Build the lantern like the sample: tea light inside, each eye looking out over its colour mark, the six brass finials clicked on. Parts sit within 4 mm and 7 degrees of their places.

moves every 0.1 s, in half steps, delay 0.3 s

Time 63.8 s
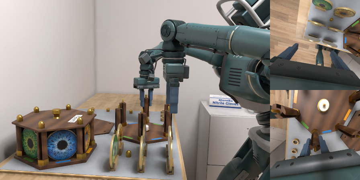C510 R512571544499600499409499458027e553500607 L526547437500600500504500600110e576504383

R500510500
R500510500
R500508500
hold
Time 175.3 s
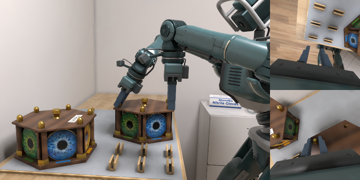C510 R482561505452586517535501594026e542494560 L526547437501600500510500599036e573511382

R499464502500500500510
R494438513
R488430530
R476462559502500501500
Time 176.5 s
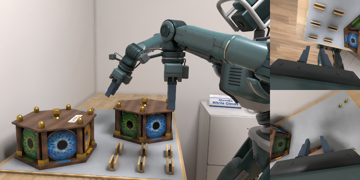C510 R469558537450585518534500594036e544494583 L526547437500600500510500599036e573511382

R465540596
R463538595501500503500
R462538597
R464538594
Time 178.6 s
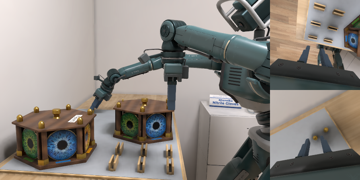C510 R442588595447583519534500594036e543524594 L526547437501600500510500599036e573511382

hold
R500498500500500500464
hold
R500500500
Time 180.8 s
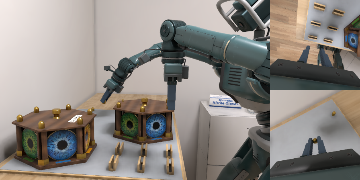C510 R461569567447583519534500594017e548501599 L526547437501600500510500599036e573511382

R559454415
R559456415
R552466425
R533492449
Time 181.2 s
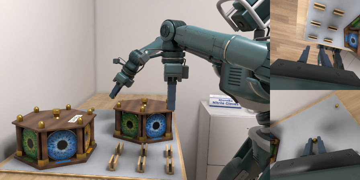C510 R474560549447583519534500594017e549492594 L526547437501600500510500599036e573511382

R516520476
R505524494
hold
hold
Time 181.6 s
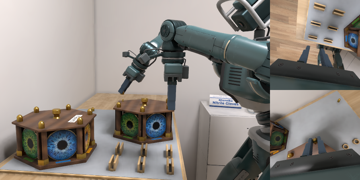C510 R485554533447583519534500594017e548487586 L526547437501600500510500599036e573511382

hold
hold
R498504499
R498506499
R500510500
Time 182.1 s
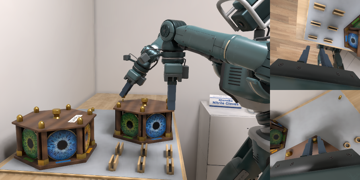C510 R486556533448583519534500594017e548488586 L526547437501600500510500599036e573511382

R500510500
R500510500
R500508500
R500506500
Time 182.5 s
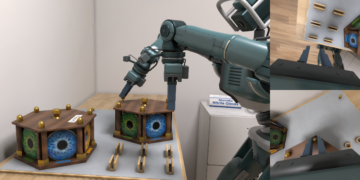C510 R485558533448583519534500594017e547489586 L526547437501600500510500599036e573511382

hold
hold
hold
R500502500
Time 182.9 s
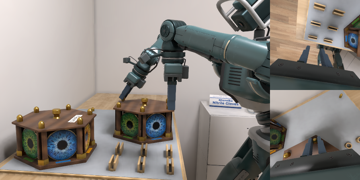C510 R485559533448583519534500594017e547489586 L526547437501600500510500599036e573511382

R500508500
R500512500499502502500
R499510502
R499514502
R499518502
R499522502
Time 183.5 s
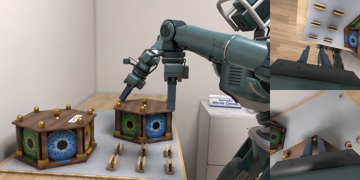C510 R485560533447583519535500594017e547490586 L526547437500600500510500599036e573511382

R499526502
R500530500
R497502501501500498500
R499500502500500496500
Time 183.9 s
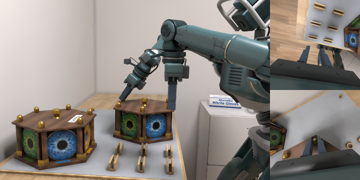C510 R485560533446582520535501594017e547490586 L526546437500600500510500599036e573511382

hold
hold
hold
hold
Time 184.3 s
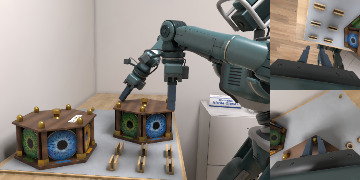C510 R485560533446582520535501594017e547490586 L526547437501600500510500599036e573511382

R502500501499498497500
R502498501
R500498500500500500500
hold
hold
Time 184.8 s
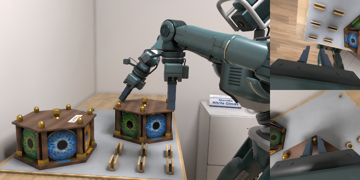C510 R485560533447583519535500594017e547490586 L526547437500600500510500599036e573511382

hold
R500500500500500500510
R500500500500500500506
hold
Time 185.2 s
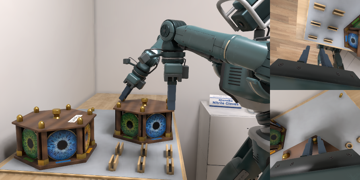C510 R485560533447583519535500594017e547490586 L526547437501600500510500599036e573511382

hold
R500492500
R500476500
R503472499496500489500
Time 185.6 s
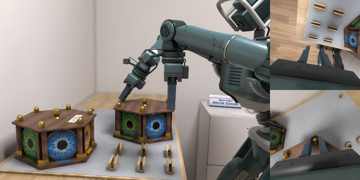C510 R485560533447583519535500594023e547490586 L526547437501600500510500599036e573511382

R505482498490500471500
R505494498483500456500
R506502496480500450500
R506502496483498461477
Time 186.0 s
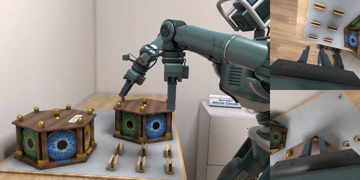C510 R486556533452586518535500594023e548489587 L526547437500600500510500599036e573511382

R505502498492498480500
hold
hold
hold
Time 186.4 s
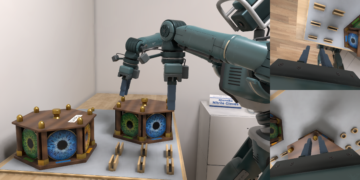C510 R487556532480598506534501594023e546494587 L526547437501600500510500599036e573511382

hold
hold
hold
hold
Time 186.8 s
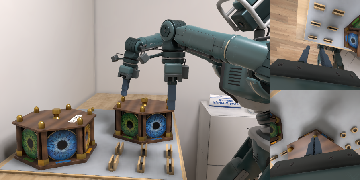C510 R487556532480598506534501594000e545494587 L526547437501600500510500599036e573511382

hold
R498502499
R497506501502500501500
R499510502
R499512502
R500512500
R500516500
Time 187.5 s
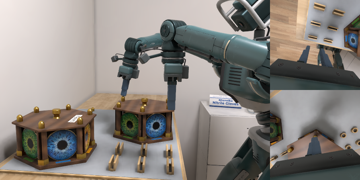C510 R487557532480598507534501594000e545495587 L526547437501600500510500599036e573511382

R499520502
R499524502
R500528500
R500534500
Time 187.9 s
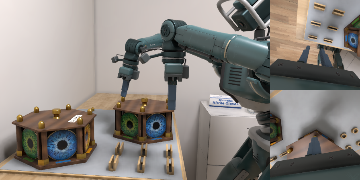C510 R487557532479598507534501594000e545495587 L526547437500600500510500599036e573511382

R499536502
R497502501500500500500
R499502502500500496500
R497504501499500497500
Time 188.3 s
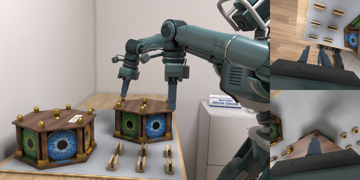C510 R486557532478597507534501594000e545495587 L527546437500600500510500599036e573511382

hold
hold
R500504500
hold
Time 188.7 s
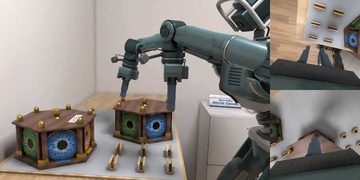C510 R486557532479597507534501594000e545495587 L526547437500600500510500599036e573511382

R501492503499500497500
R500476504501502498536
R486480529503504504500
R468504558506506510500
R454526582508508515500
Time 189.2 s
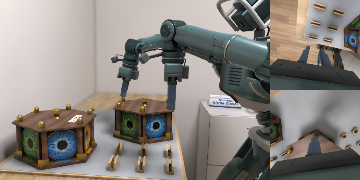C510 R486556533480598507534501594000e545494587 L526547437501600500510500599036e573511382

R450538591510510516500
R451542594509510518500
R449542593509510518500
R450538591509508518500
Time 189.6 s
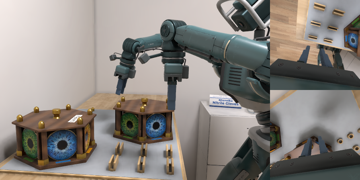C510 R479558546473595512539499592032e547496593 L526547437501600500510500599036e573511382

R450540591510508516500
R451540592510510516500e500522513
R451542594509510518500
R450540591509510518500
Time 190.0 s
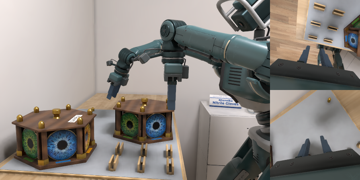C510 R469565563463591520545499589036e548500598 L526547437500600500510500599036e573511382

R451542592509510518500
R451538592509508518500
R452538590510508516500
R461530572507508512500
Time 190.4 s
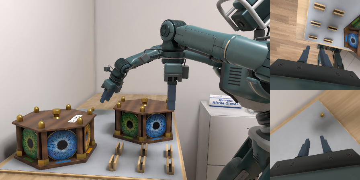C510 R458574583455584529552498586036e547506601 L526547437500600500510500599036e573511382

R473522547506506510500
R484510524
R494504508501500503500
R499500502
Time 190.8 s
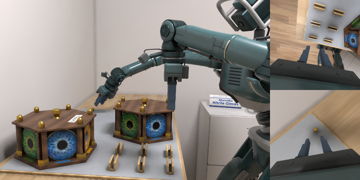C510 R448582602447576538557499582036e546517600 L526547437501600500510500599036e573511382

hold
hold
R494504504499500502500
R485512508
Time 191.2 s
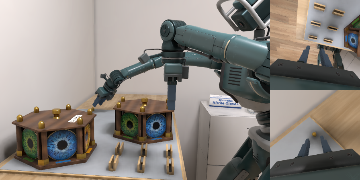C510 R446583604446575538558500582036e545517599 L526547437501600500510500599036e573511382

R478520514501500503500
R473526516
R475528515
R481524513
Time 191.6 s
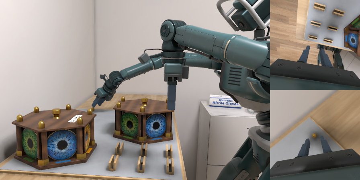C510 R444585606445575538558500582036e545519598 L526547437501600500510500599036e573511382

R489514508
hold
hold
R500500500500500500464
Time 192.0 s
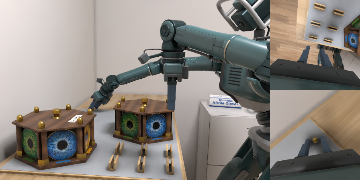C510 R440590609445574539558501582036e542527592 L526547437501600500510500599036e573511382

hold
hold
hold
hold
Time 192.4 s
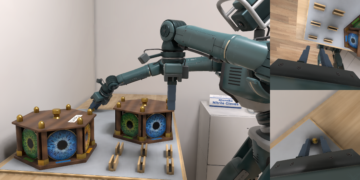C510 R439590609445574539558501582025e542528591 L526547437501600500510500599036e573511382

hold
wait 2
R501484498
R505468494
R526460477
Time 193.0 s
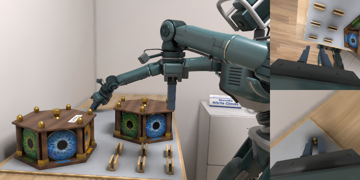C510 R439590609445574539558501582017e542528591 L526547437501600500510500599036e573511382

R549464459
R563462444e531440555
R571462436
R572462433
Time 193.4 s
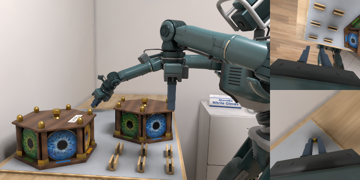C510 R445583604445574539558501582017e545518598 L526547437501600500510500599036e573511382

R574464434 L500500500
R575464432
R575464432
R573464431
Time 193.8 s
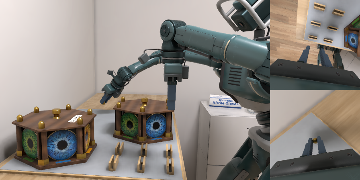C510 R460575590445574539558500582017e551508606 L526547437501600500510500599036e573511382

R575464432e510464498
R575464432e506464492
R575464432e503466488
R573464431
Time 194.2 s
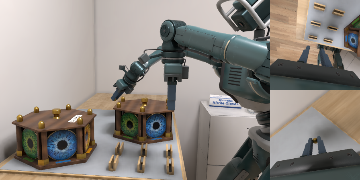C510 R474569578445574539558500582017e553503608 L526547437501600500510500599036e573511382

R574462429
R576464430
R575464432
R572466433e492466461
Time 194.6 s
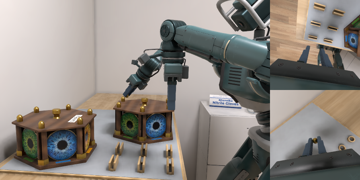C510 R490561564445574539558500582017e554496606 L526547437501600500510500599036e573511382

R567472435498500499500e495458451
R549494453e493472459
R525518476
R507524495
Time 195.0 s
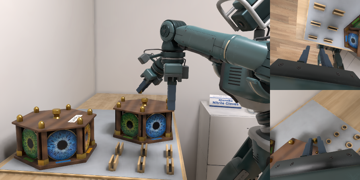C510 R506554550445574539558500582017e553490600 L526547437501600500510500599036e573511382

hold
hold
hold
R500504500
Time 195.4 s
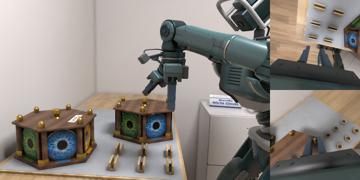C510 R512556545446575538558500582017e551487594 L526547437501600500510500599036e573511382

R500508500
R500510500
R500510500
R500510500
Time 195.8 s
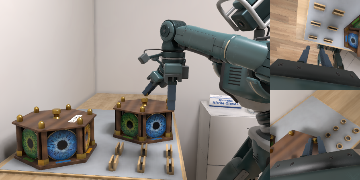C510 R512557545446575538558500582017e551487594 L526547437501600500510500599036e573511382

R500510500
hold
R500502500
hold
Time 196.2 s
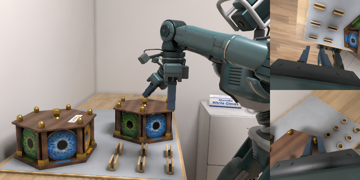C510 R512559545446575538558500581017e550488593 L526547437501600500510500599036e573511382

hold
R500502500502500501500
R500506500
R500510500
R500510500
R500512500
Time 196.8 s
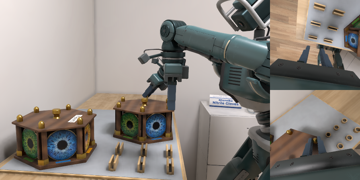C510 R512559545446574539558500582017e550489593 L526547437501600500510500599036e573511382

R499516502
R499520502
R499524502
R499528502
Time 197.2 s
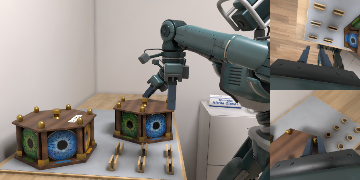C510 R512560545445573539558500581017e549489592 L526547437500600500510500599036e573511382

R499500502499500497500
hold
R497496501
R500498500500500500500
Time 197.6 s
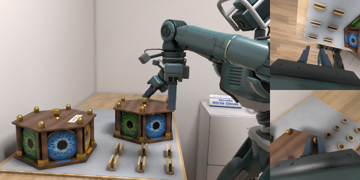C510 R511561545444573540558501581018e549490592 L526547437500600500510500599036e573511382

hold
R500498500
R500496500501500498500
R502494501
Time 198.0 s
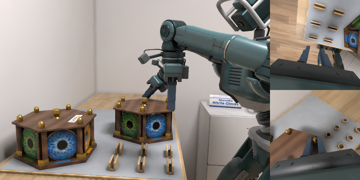C510 R511561545445574539558500582017e549490593 L526547437501600500510500599036e573511382

hold
hold
hold
R500498500
hold
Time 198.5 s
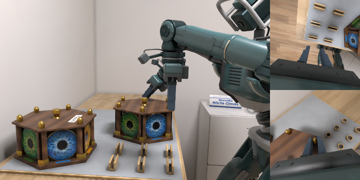C510 R511560545446574539558499582017e549490593 L526547437501600500510500599036e573511382

hold
R502500501500500500500
R502502501500500500510
R500502500500500500509
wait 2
R502498501
R502486501
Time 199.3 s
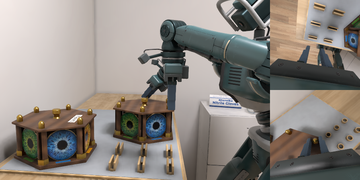C510 R511561545445574539558500582026e549490593 L526547437501600500510500599036e573511382

R500468500
R502450505
R505442513499500497514
R513456528491500487500
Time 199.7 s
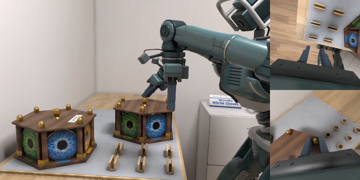C510 R511559545445574539558500582026e550489593 L526547437501600500510500599036e573511382

R522476542484500479500
R528492553480500473500
R531498559479500470500e558520583
R532500562479500470500e561524580
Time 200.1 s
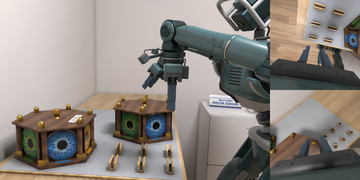C510 R513549550450579536558499582040e555485599 L526547437501600500510500599036e573511382

R532500562478500472500
R532498562479500470500
R532498562479500470500
R532498562479502470500
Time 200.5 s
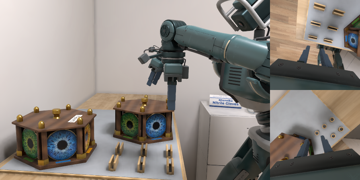C510 R520548562468592522557500582040e567490617 L526547437500600500510500599036e573511382

R533498560480500473500
R528496549484500477500
R518496535489500481500
R509498518494500490500
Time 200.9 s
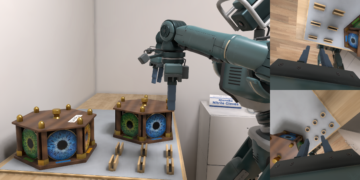C510 R527547576489599507558501582040e579498629 L526547437501600500510500599036e573511382

hold
hold
hold
hold
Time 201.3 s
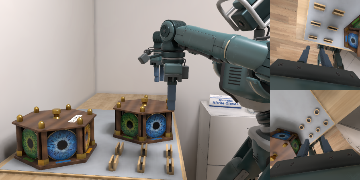C510 R530546582500600499557501582040e585502633 L526547437501600500510500599036e573511382

hold
hold
hold
hold
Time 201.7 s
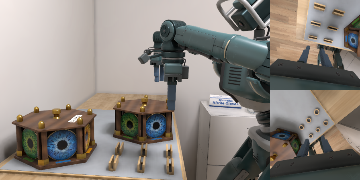C510 R530547582500600499557501582040e585502633 L526547437501600500510500599036e573511382

hold
hold
hold
hold
